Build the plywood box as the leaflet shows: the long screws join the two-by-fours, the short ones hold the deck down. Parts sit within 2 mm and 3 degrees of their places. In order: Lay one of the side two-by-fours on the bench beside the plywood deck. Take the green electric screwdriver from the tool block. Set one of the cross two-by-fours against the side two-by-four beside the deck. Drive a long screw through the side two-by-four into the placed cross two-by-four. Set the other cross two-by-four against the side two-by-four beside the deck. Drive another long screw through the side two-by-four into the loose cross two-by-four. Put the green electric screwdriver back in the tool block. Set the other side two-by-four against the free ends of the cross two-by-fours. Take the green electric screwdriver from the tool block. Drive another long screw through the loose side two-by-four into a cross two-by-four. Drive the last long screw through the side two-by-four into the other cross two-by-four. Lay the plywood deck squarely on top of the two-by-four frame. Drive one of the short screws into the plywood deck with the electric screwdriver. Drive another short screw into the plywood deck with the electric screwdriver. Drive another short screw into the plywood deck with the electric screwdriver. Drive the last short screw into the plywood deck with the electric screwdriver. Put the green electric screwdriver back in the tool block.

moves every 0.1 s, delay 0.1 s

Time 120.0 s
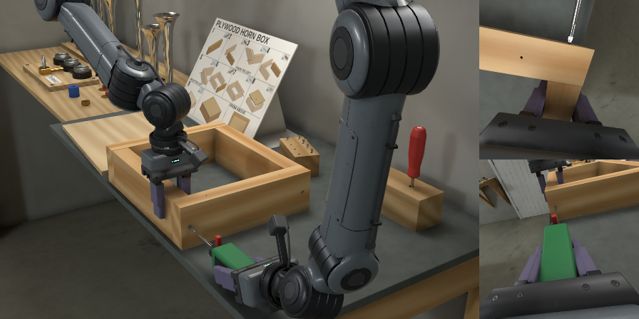C523 R489641469450534580585500553046e530535412 L460639516499600501415500447042e404545573

hold
R491499513
hold
R491499513
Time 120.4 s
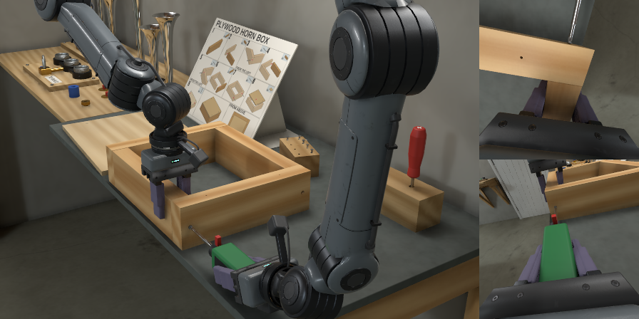C523 R489641469450534580585500553046e530535412 L460639516499600501415500447042e404545573

hold
R491499514
hold
hold
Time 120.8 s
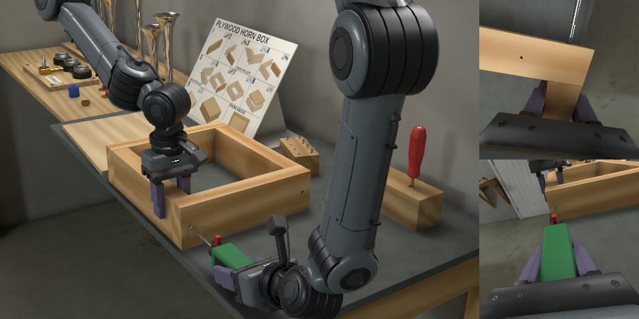C523 R489641470450534580585500553046e530535412 L460639516499600501415500447042e404545573

hold
hold
R491499514
hold
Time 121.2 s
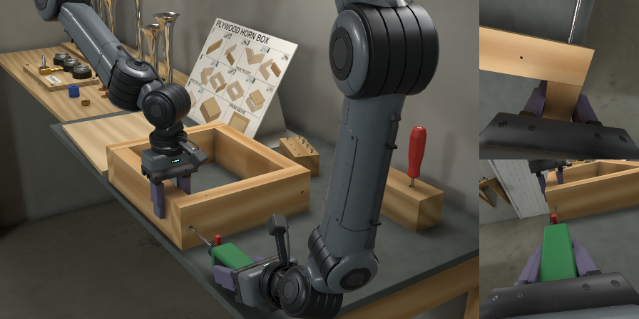C523 R489641470450534580585500553046e530535412 L460639516499600501415500447042e404545573

hold
R491499514
hold
hold
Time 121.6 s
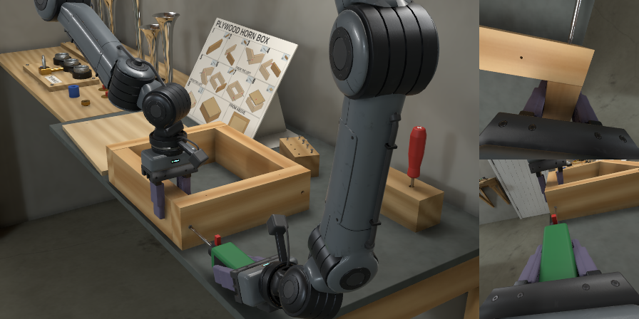C523 R489641470450534580585500553046e530535412 L460639516499600501415500447042e404545573

hold
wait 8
R492499511 L505499494
R494499508 L504499496
R496499506 L503499497
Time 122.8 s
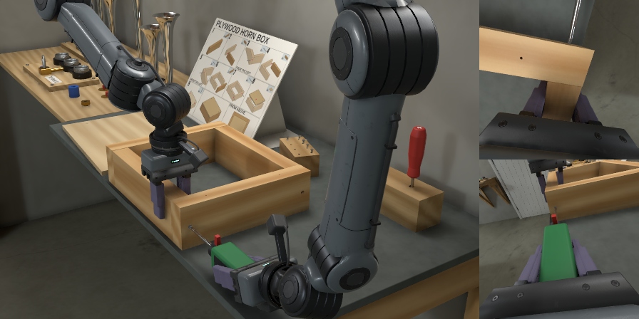C523 R489641470450534580585500553046e530535412 L460639516499600501415500447042e404545573

R498499504 L502499499
R499499502 L501499500
R500500500
L500499501
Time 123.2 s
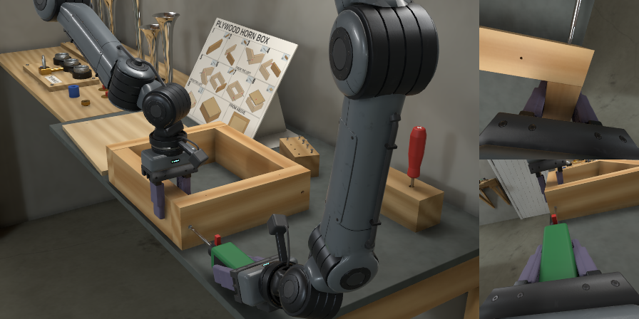C523 R489641470450534580585502553046e530535412 L460639516499600500415500447042e404545573

hold
R500499500
hold
L501499501500500499516
hold
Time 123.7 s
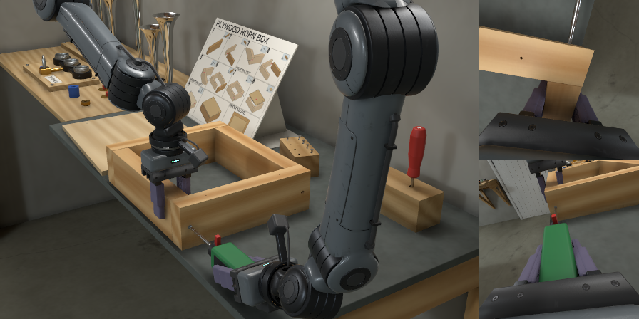C523 R489641470450534580585502553046e530535412 L460639516499600500415500447042e404545573

hold
hold
L499499500
R501499499 L499493500
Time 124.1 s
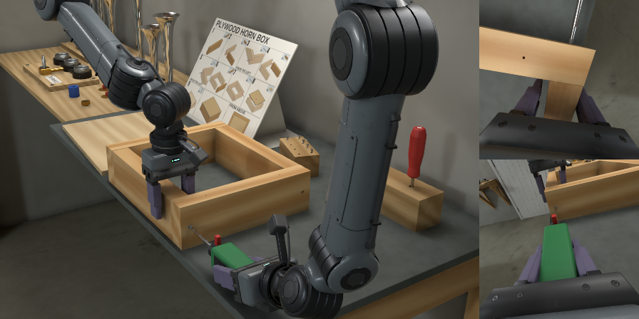C523 R489641470450534580585502553046e530535412 L460639516500600500415500447058e404544573

R502499496 L500485500
R507499489 L500476500e504498515
R512495484501498499500 L500469500e509498520
R515482492502494494500 L501466500e514499522
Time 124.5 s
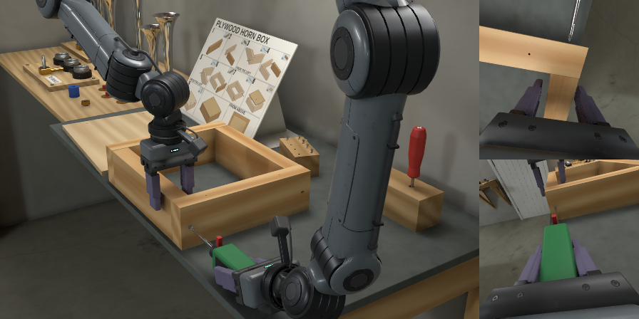C523 R491640467449534579585502553046e532534411 L460630516500600500415500447058e405544579

R515467503503489489500 L501468499e518499522
R513457511504486486500 L500476499e517500517
R512452515505485485500 L500484500e513500511
R511450517506485485500 L500492500e507500505
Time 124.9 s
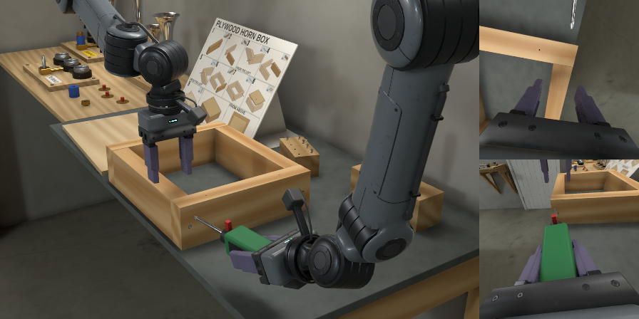C523 R497626468443541571573485567046e544517399 L460618516501600500415500447058e413543587

R512450519506484485500 L500498500e502500501
R512452522505483484500 Le500501500
R512454526506483483500
R511458531506483483500
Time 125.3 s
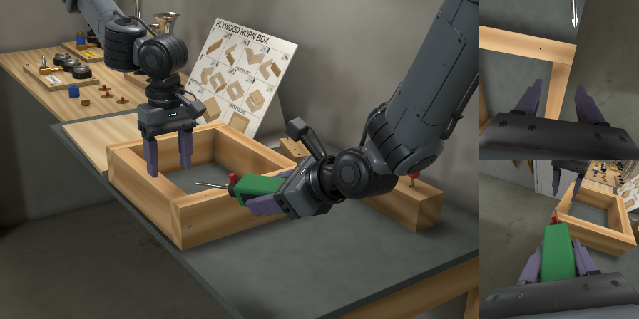C523 R502605477438552559547464581046e558502396 L460617516500600500415500447058e413543587

R510463535506482483500
R509469541506481482500
R508474545506481482500
R507481549505482482500
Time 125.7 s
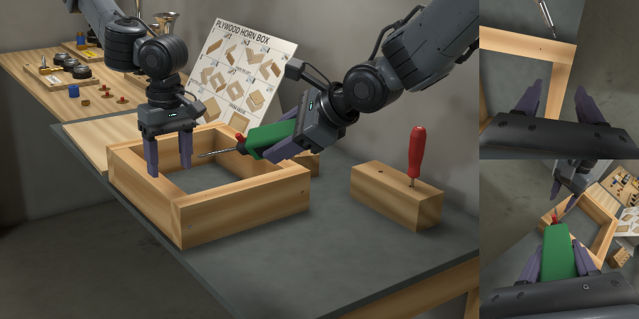C523 R507590493439565546510449585046e564504402 L460617516500600500415500447058e414543587

R507487551505483483500
R505492554505484484500
R504496554505484484500
R504497554505484484500
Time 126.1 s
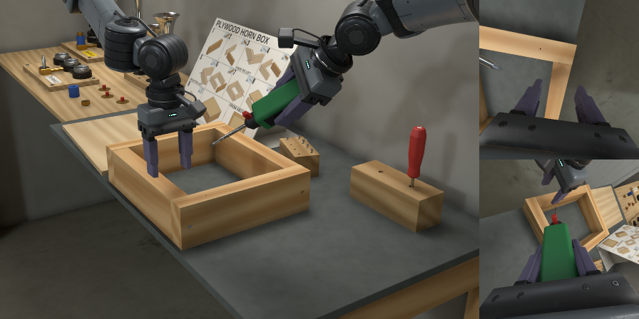C523 R510585516448577536474445579046e565526423 L460617516500600500415500447058e414543587

R504497554504484484500
R504497554504484484500e515515580
R504497555505484484500e523496582
R506497555505485484500e524483582
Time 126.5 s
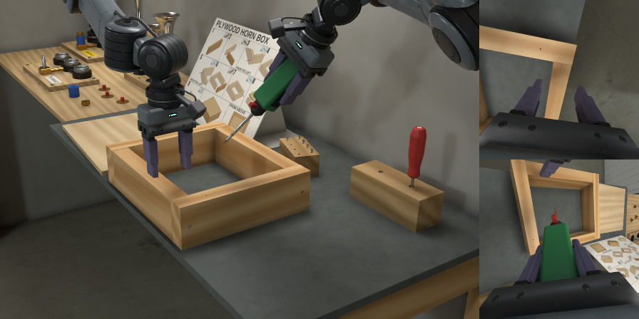C523 R512584540460587530442451565046e571533458 L460617516500600500415500447058e414543587

R507497554504485485500e519475579
R507497554504484484500e511471574
R508497555505484484500e502471567
R510498555505484484500e493476558
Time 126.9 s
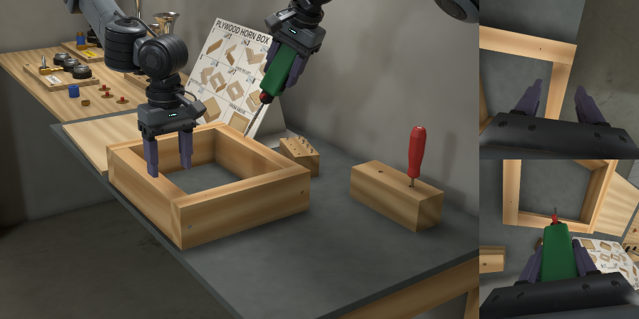C523 R515584564476593528418465545046e577521490 L460617516500600500415500447058e414543587

R511499555505484484500e486480552
R511500555505485484500e483481546
R511501553505485485500e481481542
R510504548504486486500
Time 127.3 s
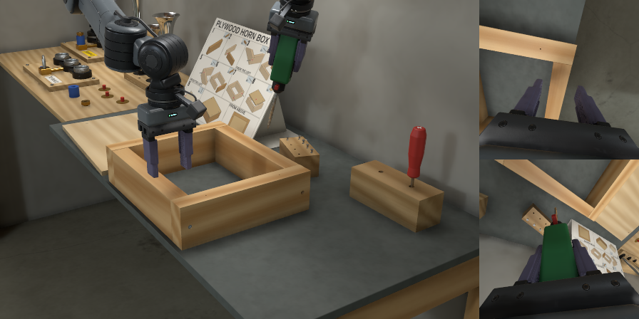C523 R520584589492595530403486521046e570512512 L460617516500600500415500447058e414544588

R509508541504488488500
R506513525503493493500e485501512
R503515510502497497500
R500511501
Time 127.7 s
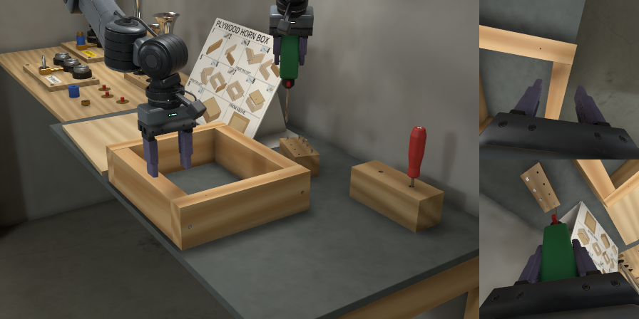C523 R524589604502594534400500506046e563511519 L460617516500600500415500447058e414543587

hold
hold
R501499500
R501500500
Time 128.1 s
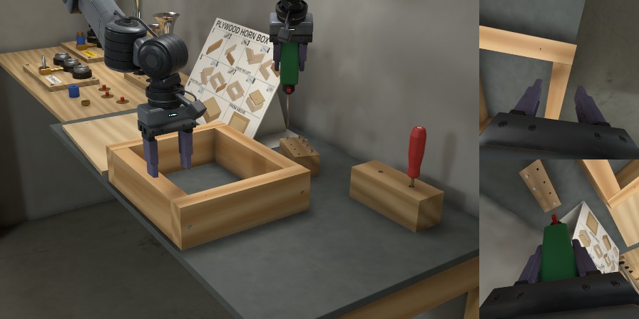C523 R523591604502594534400500506046e563511518 L460617516500600500415500447058e414543587

R501506500499500500500
R501511499
R500511500
R500508500
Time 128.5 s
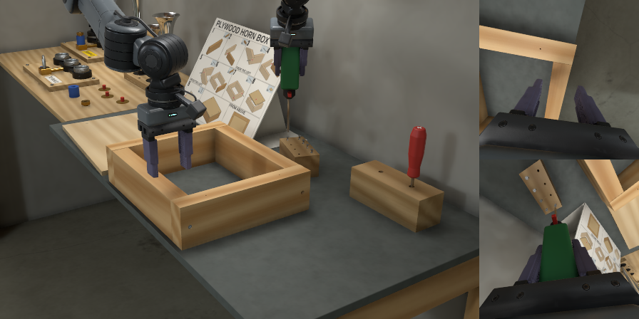C523 R524595603502594533400500506046e562513518 L460617516500600500415500447058e414543587

R499506500
R499505500
R500504500
R501505499
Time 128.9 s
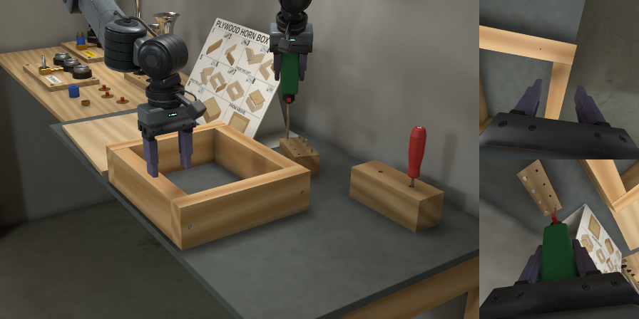C523 R524597604502594534400500506046e562513518 L460617516500600500415500447058e414543587

hold
hold
R500502499
R500500499
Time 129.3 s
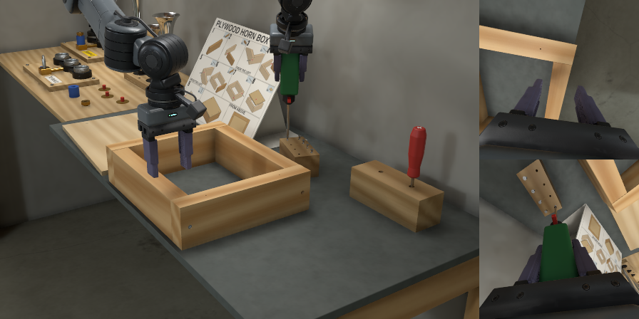C523 R524597604502594534400500505046e562514518 L460617516500600500415500447058e413543587

R500497499
R500494500
R500491501
R500489501
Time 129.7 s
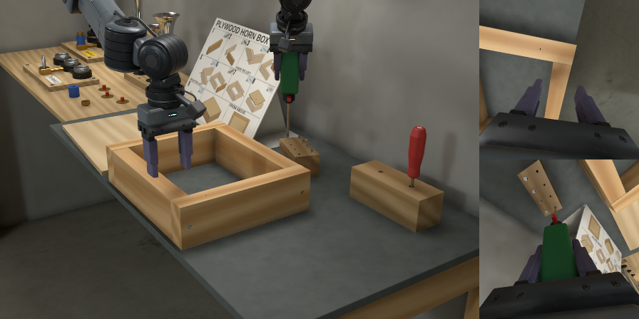C523 R524595603502594533400500506046e562513518 L460617516500600500415500447058e414543587

R500486500
R500484500
R500482500
R500479500e504491503
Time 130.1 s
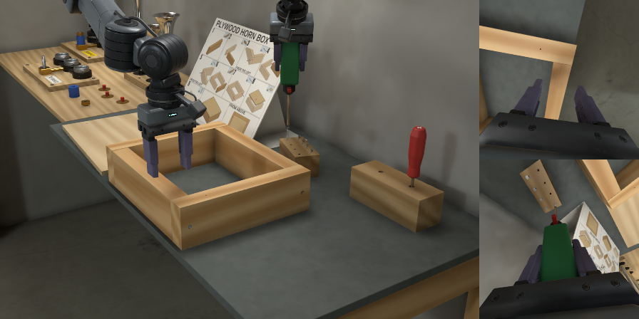C523 R523589603502594534400500506046e563511519 L460617516500600500415500447058e414543587

R501478500e504490504
R500479501e503491504
R500482500
R500485500
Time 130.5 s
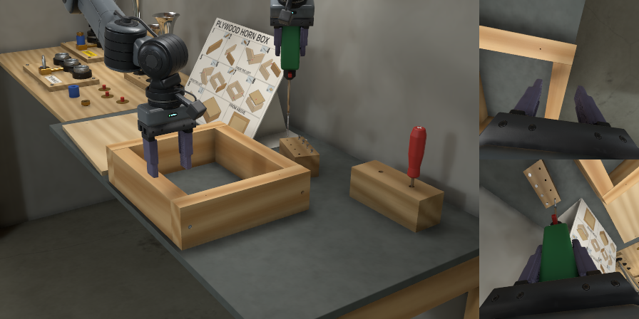C523 R524580603502594534400500505046e565508520 L460617516500600500415500447058e413543587

R501492500
hold
hold
R502496491499504503500
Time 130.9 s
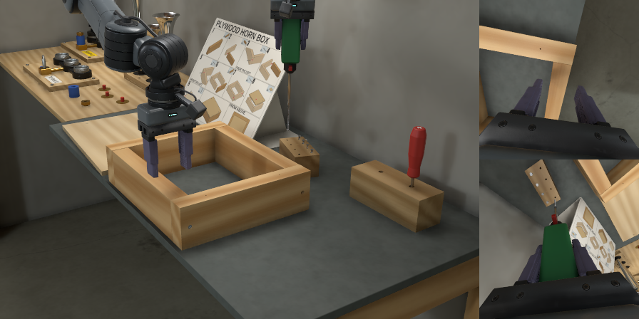C523 R524578603502594534400500506046e565507520 L460617516500600500415500447058e413543587

R504492479498508508500
R508491467497512512500e527497477
R510490460496515515500e533493470
R511490455495516517500e531501460
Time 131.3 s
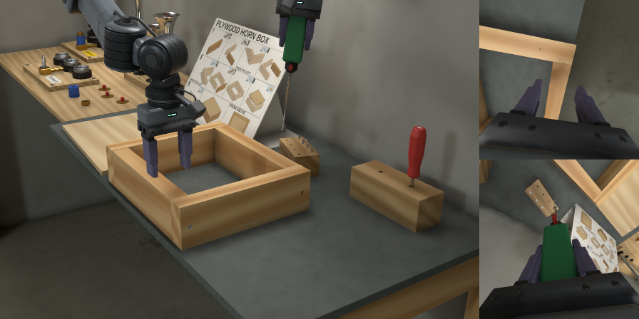C523 R527574590492595530404484523046e575507510 L460617516500600500415500447058e414543587

R511492453495517518500e527509452
R511496453495518518500e523512447
R512499453494518518500
R512502453495518518500
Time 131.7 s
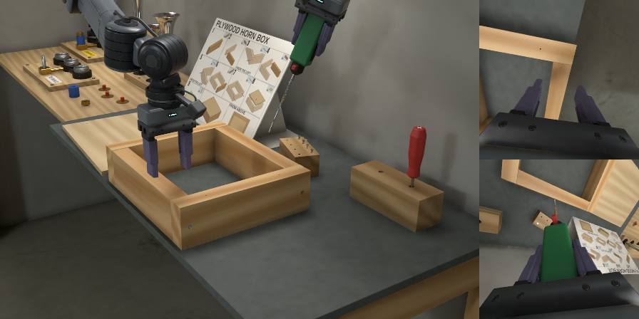C523 R531572569474592528421463549046e585511487 L460617516500600500415500447058e413543587

R512505454495518518500
R512509454495517519500
R512511455495517518500 L502500501
R513514455495518518500 L510500506
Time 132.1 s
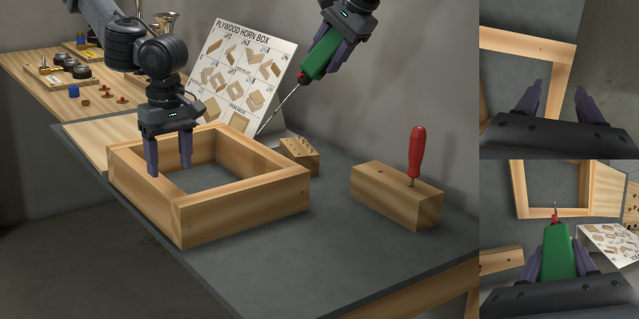C523 R536576549457585531450449570046e588515457 L461617516500600500415500447058e413543587

R514515456495518518500 L519500512
R514516455496517518500 L530500519
R513516456496517518500e491483447 L540500525
R514516456495518518500 L544500528
